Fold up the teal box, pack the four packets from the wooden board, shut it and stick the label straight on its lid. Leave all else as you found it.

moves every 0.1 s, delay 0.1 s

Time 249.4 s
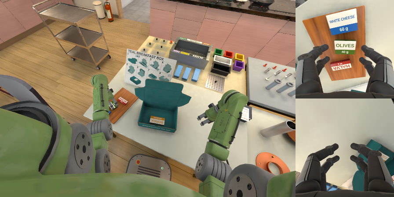C558 R588671315491600501406492468030t518477647i518523646m482523646r482477646e558624248 L428694361500600500435500576083t518549647i518451647m482450647r482550647e446627286

L501520500
L500519500
L500516500
L500509499
hold
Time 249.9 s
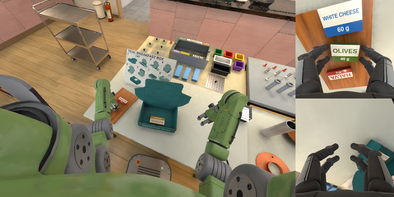C558 R589671315491600501406492468030t518477647i518523646m482523646r482477646e558624248 L428704361500600500435500576083t518549647i518451647m482450647r482550647e446630287

hold
hold
hold
R501500499
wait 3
Lt500494500i500504500m500504500r500495500
hold
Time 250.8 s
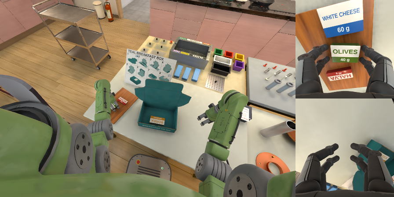C558 R589671315491600501406492468030t518477647i518523646m482523646r482477646e558624248 L428704361500600500435500576083t518549647i518451647m482450647r482550647e446630286

Li500504500m500504500r500495500
Li500504500m500504500r500495500
Li500504500m500505500r500495500
Li500505500r500495500
Lt500496500i500505500m500505500r500495500
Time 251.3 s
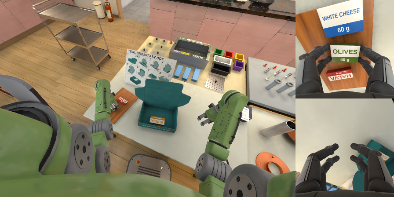C558 R589671315491600501406492468030t518477647i518523646m482523646r482477646e558624248 L428704361500600500435500576072t518544647i518456647m482456647r482543647e446630286

Li500505500m500505500r500499500
Lt500496500i500500499m500500499r500500499
Lt500498499i500504499m500504499r500496499
Lt500495499i500509499m500509499r500489499
Lt500491499i500515499m500515499r500485499
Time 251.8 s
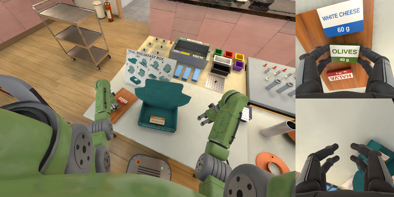C558 R589671315491600501406492468030t518477647i518523646m482523646r482477646e558624248 L429704361500600500435500576067t518541647i518458646m482458646r482541646e446630286

Lt500491499m500515499r500485499
hold
L500493499r500485498
L500483499
L503471498500501500500
L507461497499502500500
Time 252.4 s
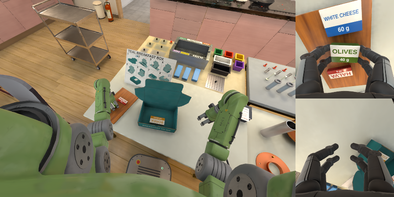C558 R589671315491600501406492468030t518477647i518523646m482523646r482477646e558624248 L429701361500600500435500576065t518541647i518459647m482459647r482540647e446630286

L517463492497508500500e506494497
L532475486496516500500
L543485482496520500500
L547490481495521499500
L548492481496522499500
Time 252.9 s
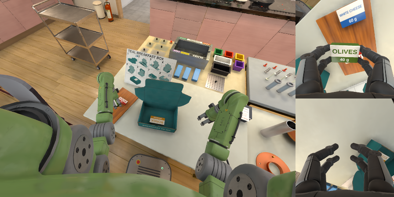C558 R589671315491600501406492468030t518477647i518523646m482523646r482477646e558624248 L441685356499600496451503587065t518541647i518459647m482459647r482540647e451627281

L548493482497521499500
L548495482498520499500
L548496484499519498500
L549498485501517498500
L550499486503516498500
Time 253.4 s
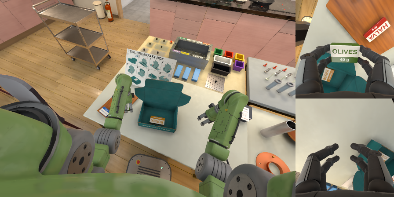C558 R589671315491600501406492468030t518477647i518523646m482523646r482477646e558624248 L467682347498600493488507599065t518541647i518459647m482459647r482540647e457626275

L549500486503515498500
L549500487503514497500
L541502489503512498500
L528507492502508498500
L515508495501505498500
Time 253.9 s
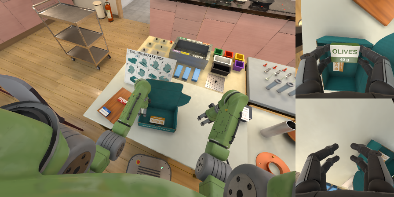C558 R589671316491600501406492468030t518477647i518523646m482523646r482477646e558624248 L495683340499600499517501599065t518541647i518459647m482459647r482540647e461628271

hold
hold
hold
hold
hold
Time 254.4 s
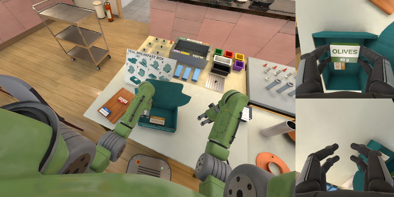C558 R589671316491600501406492468030t518477647i518523646m482523646r482477646e558624248 L497684339500600500520500598065t518541647i518459647m482459647r482540647e462628271

L501509499500499500500
L501520499
L500529499
L500535499
L499531499
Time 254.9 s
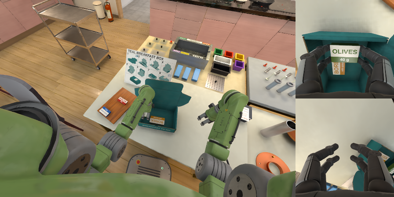C558 R589671316491600501406492468030t518477647i518523646m482523646r482477646e558624248 L498694339500600499519501598065t518541647i518459647m482459647r482540647e462631271

L499522499
L499516499
L500513499
L500507499
hold
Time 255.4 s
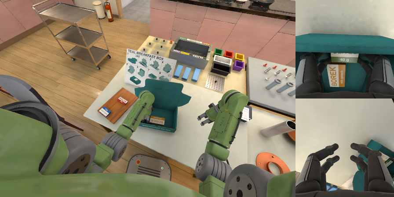C558 R589671315491600502406492468030t518477647i518523646m482523646r482477646e558624248 L498706339500600500519500598065t518541647i518459647m482459647r482540646e462634271

hold
Lt500493499i500510499m500510499r500489499
L499498499t500498500i500503500m500504500r500496500
Lt500501500i500499500m500499500r500501500
L500496500t500501500i500499500m500499500r500501500
L500487500t500502500i500498500m500498500r500502500
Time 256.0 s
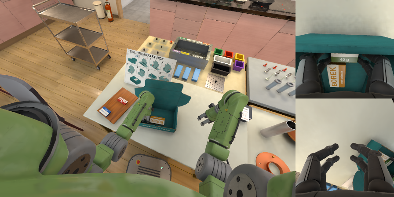C558 R589671316491600501406492468030t518477647i518523646m482523646r482477646e558624248 L498705339500600500519500598069t518542647i518458647m482457647r482542647e462634271

L499476499t500502500i500498500m500498500r500502500
L499464499t500505500i500495500m500495500r500506500
L498456499500499500500t500510500i500490500m500490500r500511500
L490458500498494501500t500511500i500489500m500489500r500511500
L478466502496488502500
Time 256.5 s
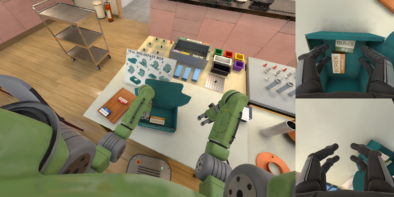C558 R589671316491600501406492468030t518477647i518523646m482523646r482477646e558624248 L497688339501600500517500599084t518550647i518451647m482450647r482550647e461630270

L464481504494481503500t500503500
L453495504493476504500m500499500
L449500505493475504500
L449501505493475505500
L449502504494476505500
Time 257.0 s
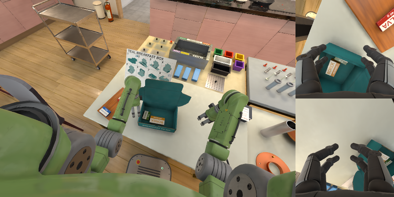C558 R589671316491600501406492468030t518477647i518523646m482523646r482477646e558624248 L474681341497599488477511597094t518555647i518445647m482445647r482555647e458624273

L449502505496478505500
L450502505497479505500
L450502505498481505500
L449503505499482505500
Re500499501 L449504505499483505500e487504513
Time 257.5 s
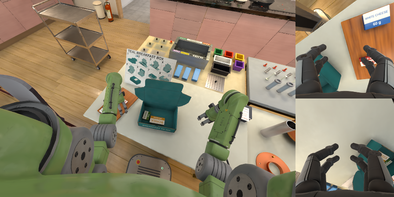C558 R589671315491600502406492468030t518477647i518523646m482523646r482477646e558624248 L444683344496598479437514576094t518555647i518445647m482445647r482555647e452622280

L450504505500484504500
L452505505502485504500
L459508504507489502500
L468512502512493500500
L477512500515497498500
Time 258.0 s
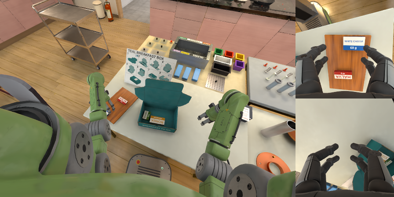C558 R589670315491600501406492468030t518477647i518523646m482523646r482477646e558623248 L422686347498599484420508560094t518555647i518445647m482445647r482555647e446623283

L485511499515500498500
L492506499
L498501500503500501500
L501500500
hold
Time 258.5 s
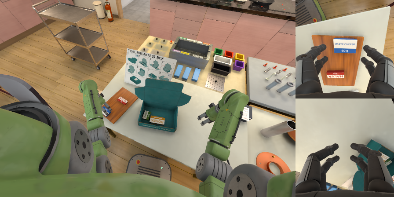C558 R589670316491600501406492468030t518477647i518523646m482523646r482477646e558623248 L416690348500600500419500559094t518555647i518445647m482445647r482555647e445629276

L500501499
L499507500
L498515500
L498520500500501500500
L499520501
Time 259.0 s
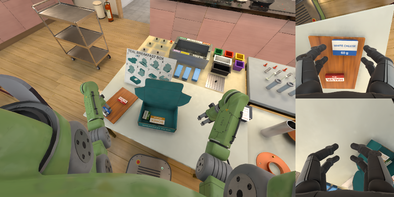C558 R589670316491600502406492468030t518477647i518523646m482523646r482477646e558623248 L415696348500600500420500560094t518555647i518445647m482445647r482555647e445630277

L500519500
L500516499
L500509498
hold
hold
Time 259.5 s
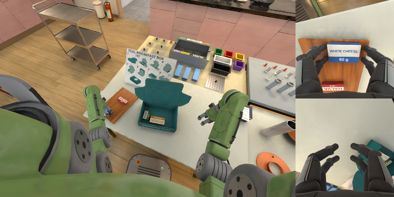C558 R589670315491600501406492468030t518477647i518523646m482523646r482477646e558623248 L415703348500600500420500560094t518555647i518445647m482445647r482555647e444632277

hold
Lt500497500i500502500m500502500r500497500
Lt500494500i500505500m500504500r500495500
Lt500495500m500504500
Li500505500m500504500r500495500
Li500505500m500505500r500495500
Lt500499500i500505500r500495500
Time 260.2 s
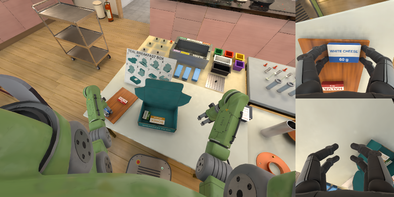C558 R589670315491600501406492468030t518477647i518523646m482523646r482477646e558623248 L415703348500600500420500560084t518550647i518450647m482449647r482550647e444632277

Lt500498500i500505500m500505500r500495500
Lt500497500i500505500m500505500r500495500
Lt500496500i500499500m500505500r500500499
Li500499500m500499500r500501500
Lt500499500i500505500m500504500r500496500
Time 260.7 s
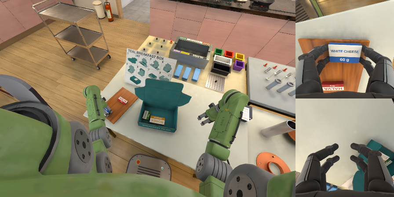C558 R589670315491600501406492468030t518477647i518523646m482523646r482477646e558623248 L415703348500600500420500560078t518547647i518453647m482453647r482547646e444632277

Lt500496500i500511500m500510500r500489500
Lt500492499i500516499m500516499r500484499
Lt500491499
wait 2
L500498499
L500488499
L501477499498500500500
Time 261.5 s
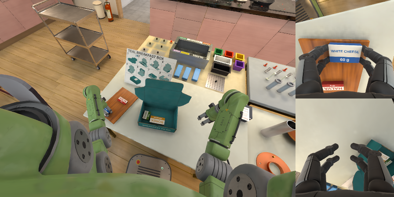C558 R589670315491600501406492468030t518477647i518523646m482523646r482477646e558623248 L415701348500600500420500560075t518546646i518455647m482455647r482546646e445632277

L505468500489499502500
L510463501481498504500
L525469499484496503500
L542481495493494502500
L551490492499493501500
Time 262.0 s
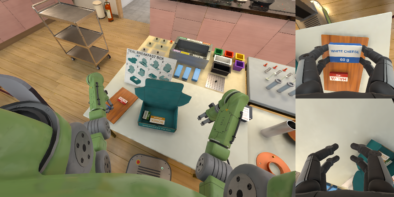C558 R589670315491600501406492468030t518477647i518523646m482523646r482477646e558623248 L423687347496598480417508555075t518546646i518455647m482455647r482546646e445623285

L552491491501492501500
L552492491502492501500
L552494492503492500500
L551495494503492499500
L552495495503492499500
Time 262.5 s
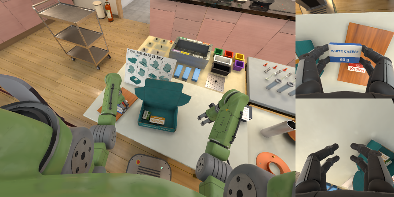C558 R589670316491600501406492468030t518477647i518523646m482523646r482477646e558623248 L454682344496599484409504542075t518546646i518455647m482455647r482546646e454620277

L552496496503493500500
L552497497504494499500
L552498498505494499500
L553499499505495499500
L553500500505495498500
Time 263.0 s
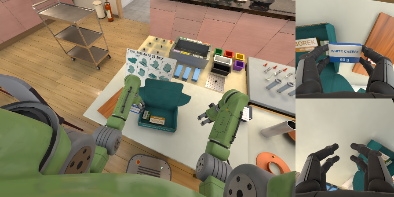C558 R589670316491600501406492468030t518477647i518523646m482523646r482477646e558623248 L480681343497600490405500532075t518546646i518455647m482455647r482546646e459619275

L552500501505495498500
L551500501505496498500
L551499501505496498500
L551499500505495498500
L549500500505496498500
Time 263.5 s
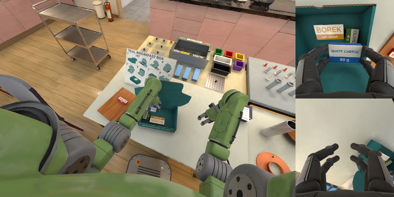C558 R589670315491600501406492468030t518477647i518523646m482523646r482477646e558623248 L508681344499600499403500524075t518546646i518455647m482455647r482546646e467618278

L537504500504497499500
L522508500503498499500
L509506499
hold
hold
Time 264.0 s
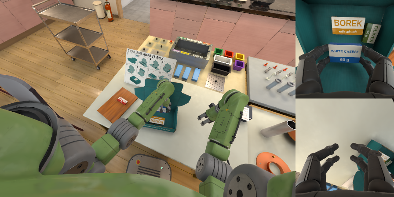C558 R588670315491600501406492468030t518477647i518523646m482523646r482477646e557623248 L522684344500600505402499520075t518546646i518455647m482455647r482546646e474618281

hold
hold
hold
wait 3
L498509499500499500500
L498519499500498500500
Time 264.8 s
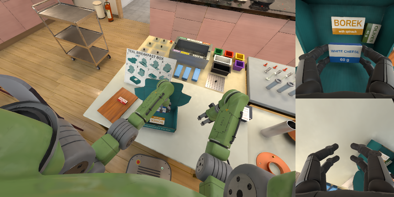C558 R589670315491600501406492468030t518477647i518523646m482523646r482477646e558623248 L522684344501600505402500520075t518546646i518455647m482455647r482546646e474618281

L499529499
L500534500
L499530499
L499522499
L499516499
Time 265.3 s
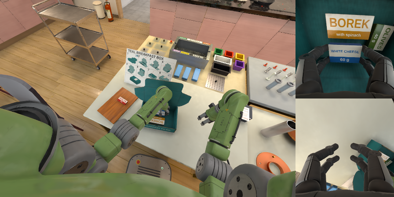C558 R589670315491600501406492468030t518477647i518523646m482523646r482477646e558623248 L522699344500600504402499518075t518546646i518455647m482455647r482546646e475623282

L499512499
L499507499
hold
hold
hold
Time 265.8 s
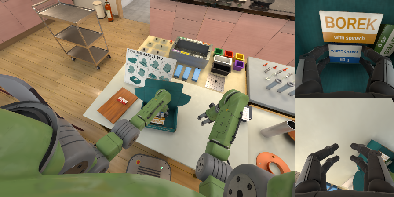C558 R589670315491600501406492468030t518477647i518523646m482523646r482477646e558623248 L522705344500600504402500518075t518546646i518455647m482455647r482546646e475624282

hold
hold
R498499499
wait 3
L500498499t500496500i500507500m500507500r500492500
Lt500499500i500500501m500500501r500500501
L499498499t500501500i500499500m500499500r500501500
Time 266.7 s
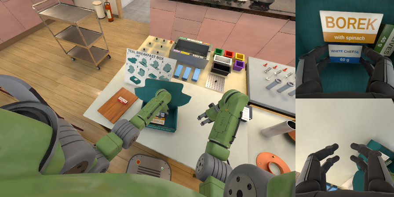C558 R588670315491600501406492468030t518477647i518523646m482523646r482477646e557623248 L522704344500600505402500518076t518547646i518455647m482454647r482546646e475624282

L499496499t500502500i500499500m500499500r500501500
L499486499t500502500i500498500m500498500r500502500
Re500499501 L499474499t500503500i500497500m500497500r500503500e498497498
L499461499t500508500i500491500m500492500r500508500
L497454499t500508500i500491500m500491500r500509500
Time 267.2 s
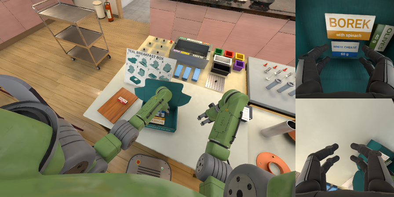C558 R588670315491600501406492468030t518477647i518523646m482523646r482477646e557623248 L522696344501600505402500518083t518550646i518451647m482451647r482549647e474623281

L486458501499501500500
L471470502498502500500i500497499
L457485503497504501500
L448495504497505501500
L445500505497504501500i500499500
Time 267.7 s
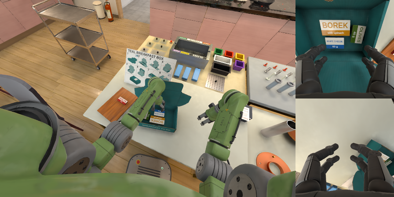C558 R588670315491600501406492468030t518477647i518523646m482523646r482477646e557623248 L508680345501600502403500522098t518557646i518443646m482443647r482557647e468619278

L446501505497504501500
L446501504497505501500
L447500504497505501500
L447500504497504501500
L446500504498504501500
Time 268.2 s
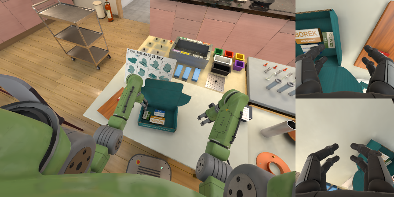C558 R588670316491600502406492468030t518477647i518523646m482523646r482477646e558623248 L476681348501600496405502532099t518557646i518442647m482443647r482557647e458620276

L446501505498505501500
L448502508498506501500
L453503517500508501500
L461504528502511501500
L477508540504513500500
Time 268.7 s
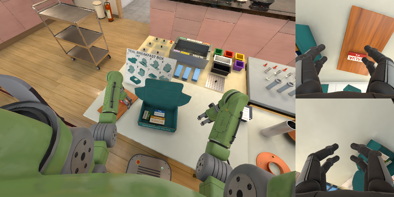C558 R588670316491600502406492468030t518477647i518523646m482523646r482477646e558623248 L449682356500600494411502545099t518557646i518442647m482443647r482557647e452621283

L491512545506512500500
L498516536505508500500
L500517522
L501511509502501500500
hold
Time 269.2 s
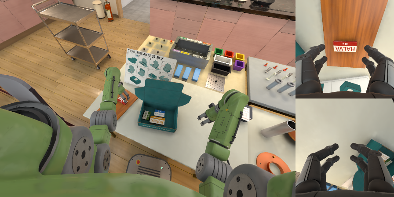C558 R588670315491600501406492468030t518477647i518523646m482523646r482477646e558623247 L446690372500600499417501555099t518557646i518442647m482443647r482557647e451621294

hold
hold
hold
hold
R500500500 L501500500
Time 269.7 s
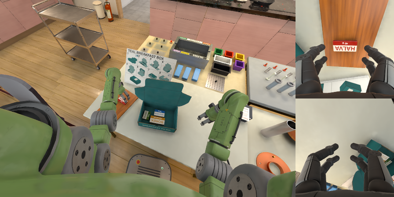C558 R588670315491600501406492468030t518477647i518523646m482523646r482477646e558623248 L447690372500600500417500556099t518557646i518442647m482443647r482557647e451622295

R501500500 L501500500
hold
hold
hold
L500508499
L501517500
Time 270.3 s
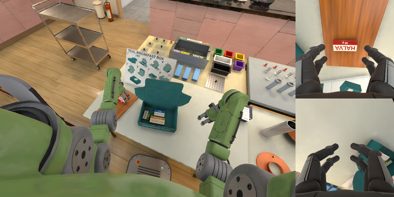C558 R589670316491600501406492468030t518477647i518523646m482523646r482477646e558623248 L447691373500600500417500556099t518557646i518442647m482443647r482557647e451622296

L501520500500499500500
L500519500
L500518499
L500516499
L500509499
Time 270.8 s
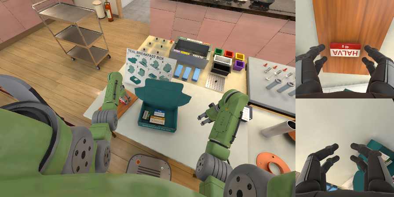C558 R589670316491600501406492468030t518477647i518523646m482523646r482477646e558623248 L447702373500600500417501555099t518557646i518442647m482443647r482557647e451625297

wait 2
Lm500500499
hold
L499499499
L499499498
hold
